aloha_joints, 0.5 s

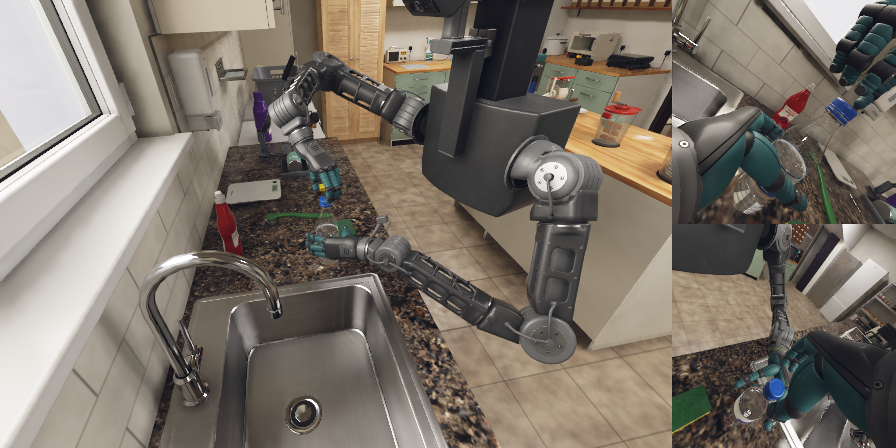R joints 126 50 -117 111 -36 63 118, 415 -114 238, 0 0 -100, -29 96 0, 60, tips 15 9 124, 21 85 126, 4 84 125, -13 85 122. L joints 17 28 -51 121 26 -29 88, 419 -111 102, -8 -96 -26, -100 9 0, 95, tips 15 8 124, 21 -102 125, 4 -102 126, -12 -102 122. Torso joints 375. Base. Camera 709 564 648, -35 -74 -57, -89 45 -3
[0.304, 0.491, -0.894, 2.112, 0.445, -0.513, 1.534, 0.99, 0.015, 0.008, 0.124, 0.021, -0.102, 0.125, 0.004, -0.102, 0.126, -0.012, -0.102, 0.122, 2.194, 0.872, -2.047, 1.943, -0.632, 1.097, 2.060, 0.63, 0.015, 0.009, 0.124, 0.021, 0.085, 0.126, 0.004, 0.084, 0.125, -0.013, 0.085, 0.122, 0.375, 0.000, 0.000, 0.000]

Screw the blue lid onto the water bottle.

[0.312, 0.637, -0.865, 2.164, 0.554, -0.452, 1.523, 1.00, 0.015, 0.009, 0.124, 0.021, -0.102, 0.126, 0.004, -0.102, 0.125, -0.012, -0.102, 0.122, 2.271, 0.952, -2.008, 1.931, -0.594, 1.234, 2.077, 0.63, 0.015, 0.009, 0.124, 0.022, 0.086, 0.125, 0.004, 0.084, 0.125, -0.013, 0.085, 0.122, 0.375, 0.000, 0.000, -0.001]
